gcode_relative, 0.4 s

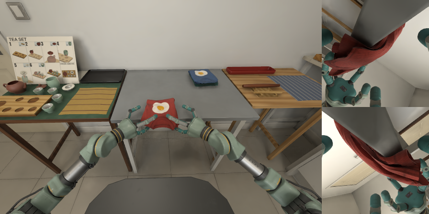R 555 -93 19, 72 68 -12, -66 64 -39, 118, tips 0 -67 147, 58 34 147, -58 33 147. L 555 57 18, 72 -69 -12, 67 63 39, 117, tips 0 67 147, 58 -33 146, -57 -33 147. Base. Camera 108 -3 486, 75 -2 -67, -3 -100 0

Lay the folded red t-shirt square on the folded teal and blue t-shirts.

T1 G91 G1 X4.0 Y-0.2 Z0.9 A0.0 B0.0 C0.0 S117.9
T2 G91 G1 X3.8 Y-0.2 Z0.5 A0.0 B0.6 C0.5 S118.2
